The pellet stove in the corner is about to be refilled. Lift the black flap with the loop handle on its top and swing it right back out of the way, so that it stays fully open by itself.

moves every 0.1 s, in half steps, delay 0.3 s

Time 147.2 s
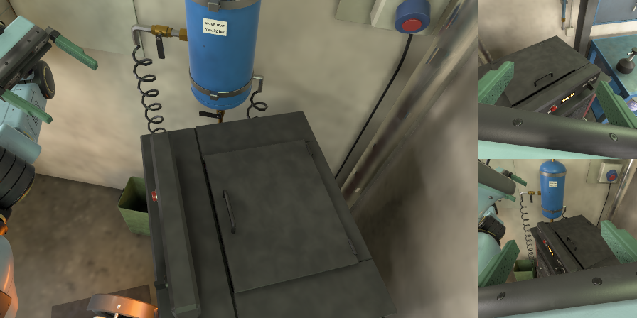C555 R448574239525524594595473482110e433626150 L436601350585537464454520413110e380647403

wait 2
L507500499501504501500
L517498498504510502500
L529498496504514502500
L540498493506518503500
L551500491507524505500
L563506491507528505500
L575514491507530502500
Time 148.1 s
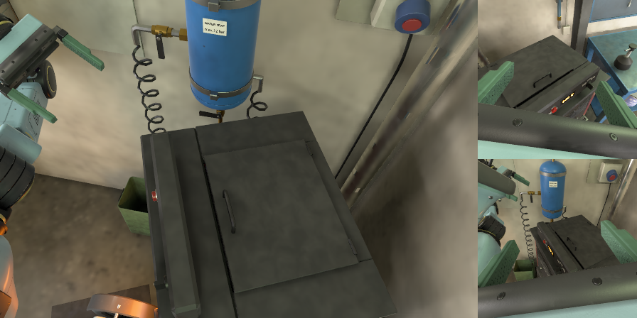C555 R448574239525524594595473482110e433626150 L439601350582539459449521417110e382646404

L587524491507530502500
L594536490508528503500
L600550490508528503500
L601566489508526503500e539486505
L600584490510524502500e542486502
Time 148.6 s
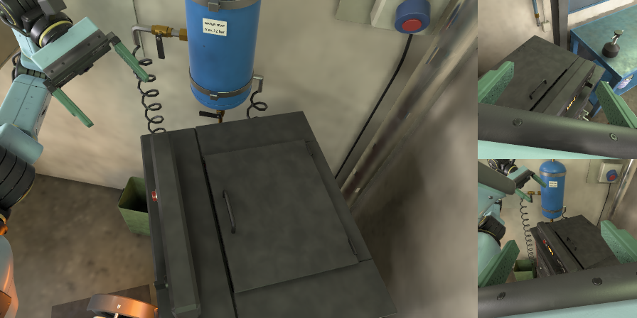C555 R448574239525524594595473482110e433626150 L458604347568545443429525434110e389641405

L594598493510522502500e537492502
L585610495513518502500e535492500
L574618498513516502500e534492499
L561620498514516501500e531492499
L545618502514514501500e527496497
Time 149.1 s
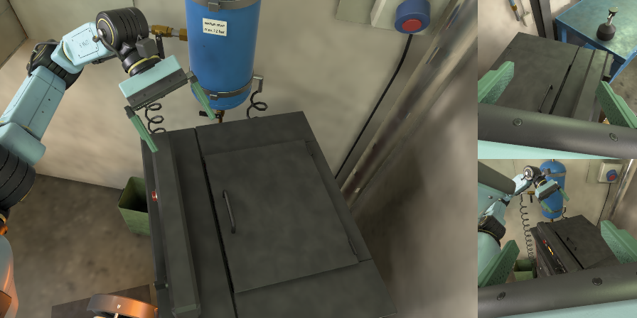C555 R448574239525524594595473482110e433626150 L484623344552553433414527456110e399637406

L534610504514512501500e523498498
L522594507513508502500e521496497
L514578506511506503500e517496498
L507556505508506500500e511500498
L503536503506504500500
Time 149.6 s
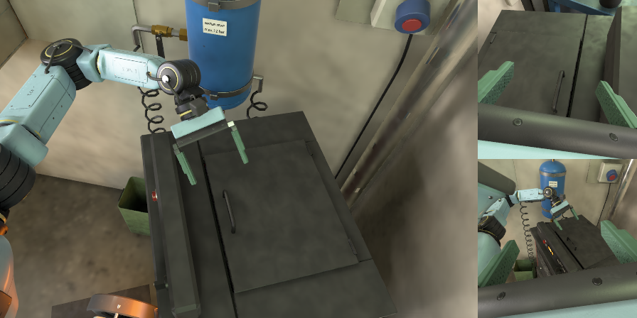C555 R448574239525524594595473482110e433626150 L500657344540563434409530473110e409635406

L501514501
hold
hold
L503514494500500500460
L509530489500500500460
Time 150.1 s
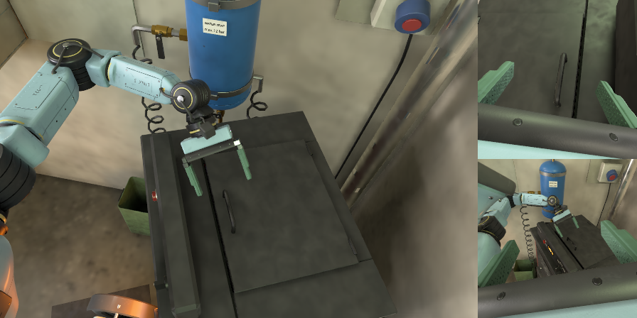C555 R448574239525524594595473482110e433626150 L502668345537567436407531478110e410635406

L515550481500500500460
L518562475500498500460
L517560474500500500460
L514552477500500500468
L508538482
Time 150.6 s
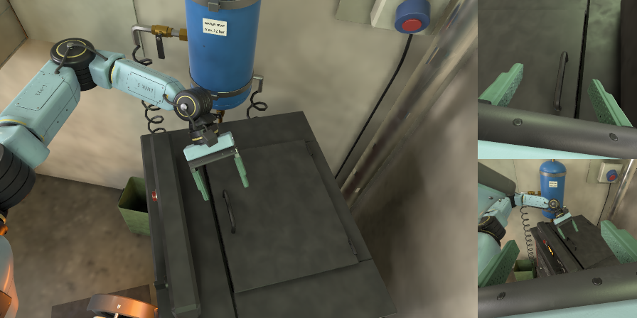C555 R448574239525524594595473482110e433626150 L503674342537567436407531478080e413634405

L503522489
L502508496
hold
hold
L500500500500500500466
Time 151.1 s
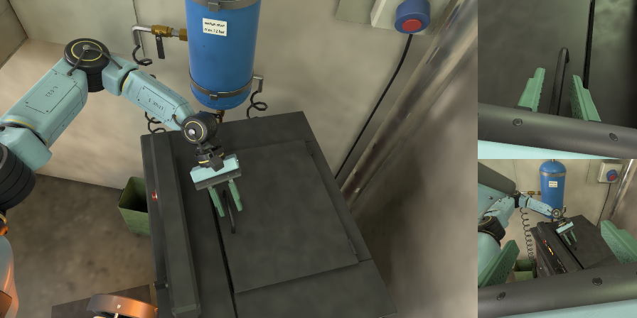C555 R448574239525524594595473482110e433626150 L507686337537567436407531478034e419634404

hold
hold
hold
hold
hold
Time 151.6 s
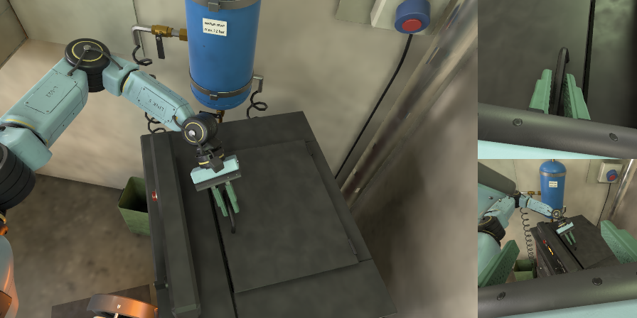C555 R448574239525524594595473482110e433626150 L506686337537567436407531478011e420634404

L503492500503500500500
L504480502506498500500
L510456505510498499500
L515434505513496499500
L524420508516496496500
L531414510516496496500
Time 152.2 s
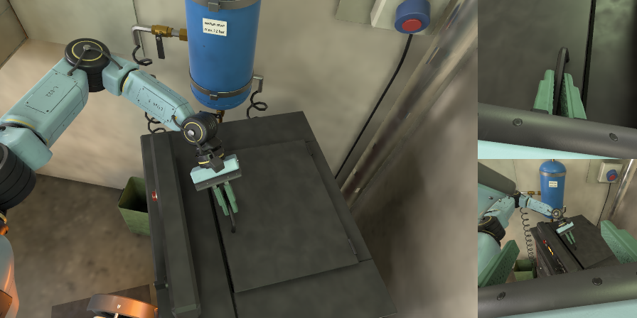C555 R448574240525524594595473482110e433626150 L507685337538569438407530478011e419633404

L538412512517494495500
L545414513517496495500
L552416515516494496500e546462479
L557420515516496496500e548458478
L564424517514496495500e549458474
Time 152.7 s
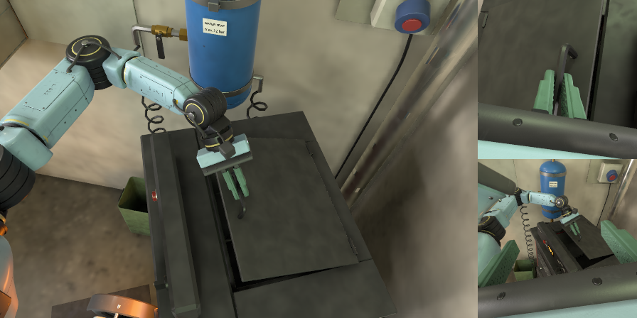C555 R448574239525524594595473482110e433626150 L513665339540577450409534478011e424630402

L569430519514494495500e551460470
L573434520514494495500e554458464
L578440520514494495500e553456460
L583446522514496495500
L585452522513494493500
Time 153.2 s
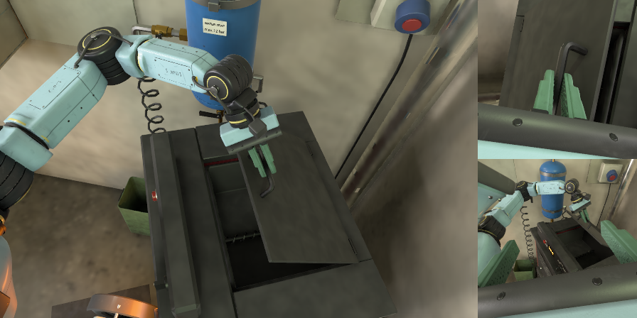C555 R447574239525524594595473482110e433626150 L526645342544582463410538478011e436620396

L587460524512494495500
L590466524512496495500
L592472524512494495500
L588478525512494495500
L578486520510496496500
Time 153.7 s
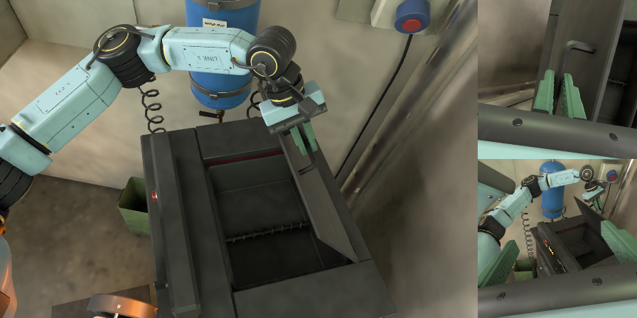C555 R447574239525524594595473482110e433626150 L545632347547585474412542479011e450610384

L564492517507496496500
L543496512506498497500
L529498508504500496510
L518500505
L511502503501500499500
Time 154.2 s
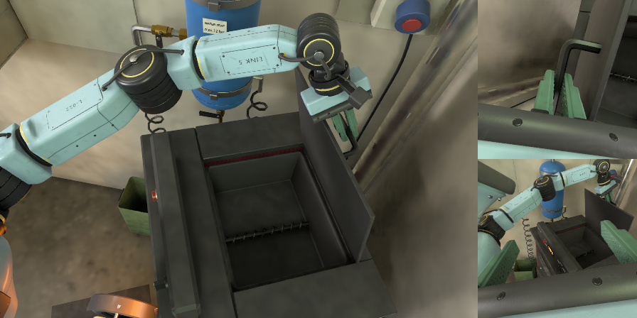C555 R448574239525524594595473482110e433626150 L564627352549585482413546479011e465605362

L506500503
L503498500
hold
hold
hold
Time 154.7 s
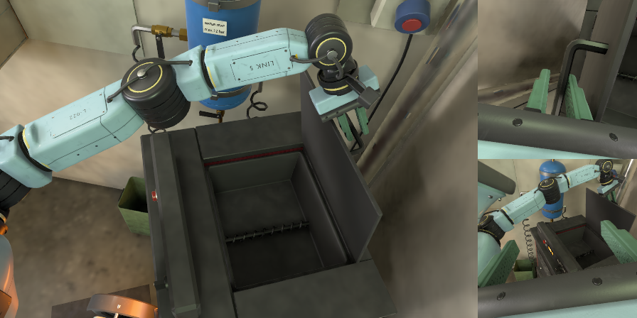C555 R448574240525524594595473482110e433626150 L567627353550585484414547480021e469605353

L497494500
L493492498
L493492498
hold
hold
hold
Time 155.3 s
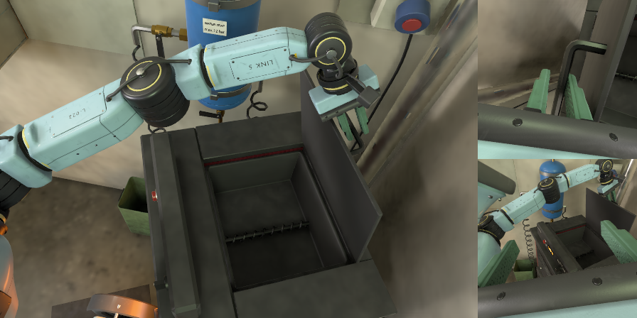C555 R448574239525524594595473482110e433626150 L566625353550585484414547480021e468604355

L496488498
L486472497
L472452493500500497500
L462440491500500494500
L452446489502500490500
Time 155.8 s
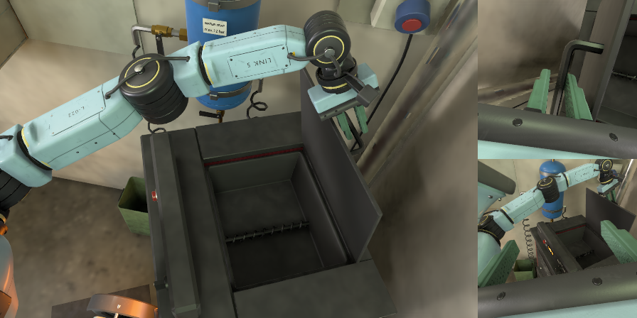C555 R448574239525524594595473482110e433626150 L566624353550585484414547480021e468604355

L445462488503500489500
L440488485503500486500e436502584
L437516482504500483500
L443544482504500483500
L454560485505502485500
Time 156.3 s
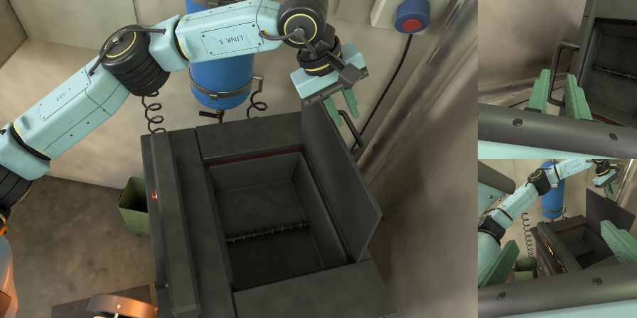C555 R448574239525524594595473482110e433626150 L555612350556582485417553480021e458599370

L483566491503502486500
L514564498502502485500
L534544504502500487500
L541518509502500493500
L543498509502500496500
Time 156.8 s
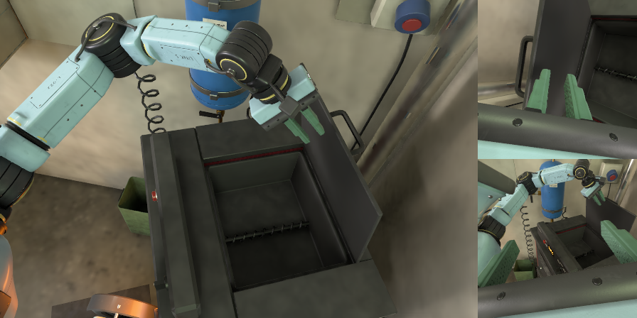C555 R448574240525524594595473482110e433626150 L543622347568572488427566483021e444607388

L545490510
L548490511500500497500
L549490512500500497500
L545494510
L541496509500500497500e521490475
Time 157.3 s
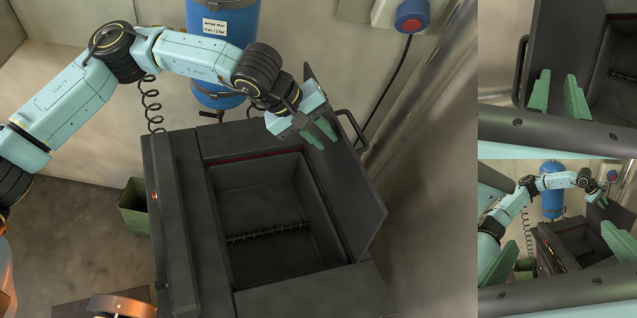C555 R448574239525524594595473482110e433626150 L553627349573568489431571484020e448609386

L535496509502500496500
L531498507
L529498506
L525498504500500497500
L521498505
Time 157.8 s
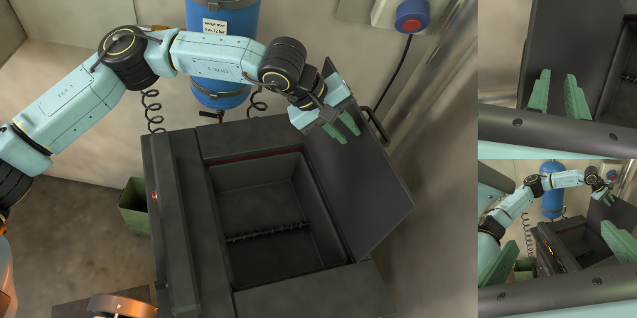C555 R448574239525524594595473482110e433626150 L564625351574567489433572484020e454607379

L517498504
L517500504
hold
hold
L499498501
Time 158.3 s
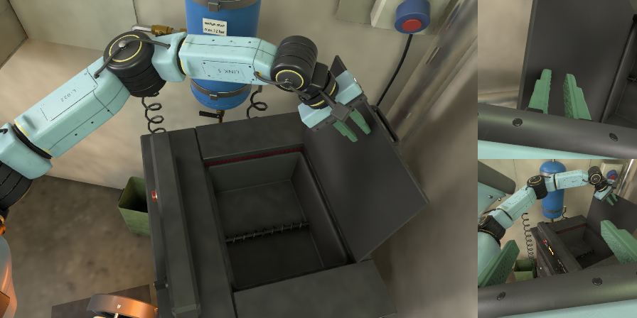C555 R447574239525524594595473482110e433626150 L568625352574566489433573484018e458608375

L480494499500500497515
L455486501
L432482503500500500540
L418474502500500500540
L414476500500500500540
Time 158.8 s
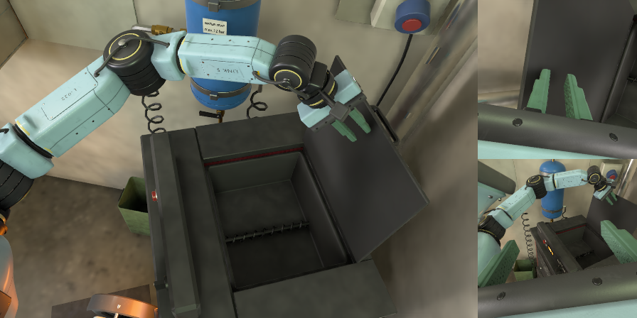C555 R449574239525524594595473482110e433626150 L567624352575566489433573484023e456607377

L412476502500500500540
L412476502501500501535
L416476501e452508530
L428480501
L449488501
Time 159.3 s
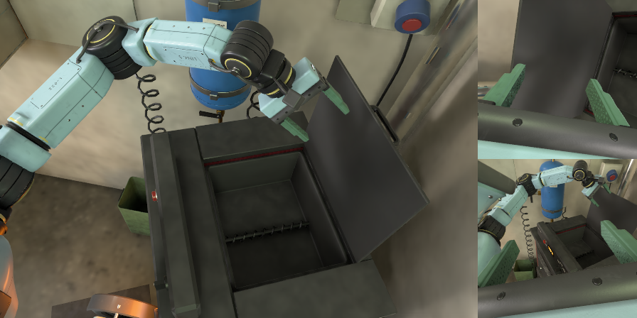C555 R448574239525524594595473482110e433626150 L544618353575565489434574484097e439610392

L472494502
L487498501
hold
hold
hold
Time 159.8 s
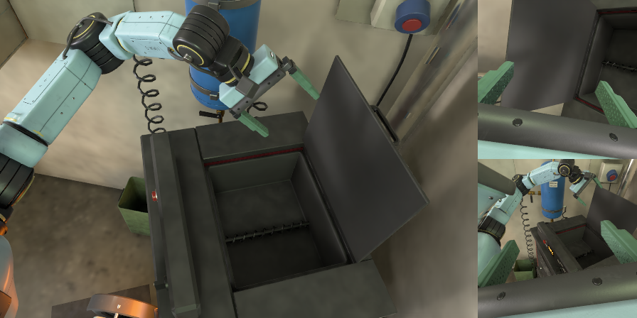C555 R448574239525524594595473482110e433626150 L530614354575565490434573484110e433612396

hold
hold
hold
hold
hold
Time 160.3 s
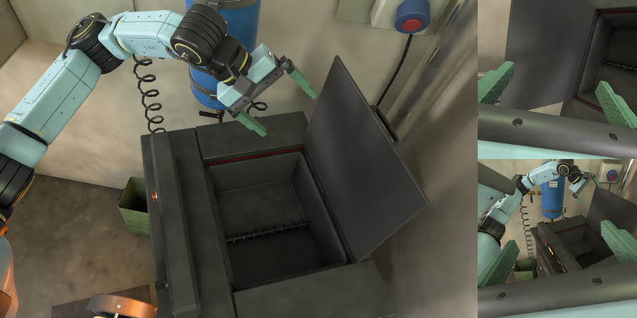C555 R448574239525524594595473482110e433626150 L530614354575566490434573484110e433612396

hold
hold
hold
hold
hold
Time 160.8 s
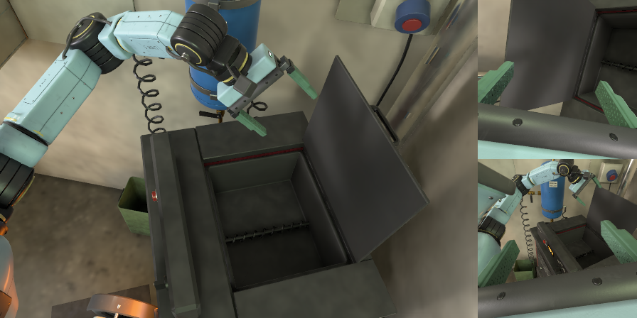C555 R448574239525524594595473482110e433626150 L530614354575566490434573484110e433612396

done
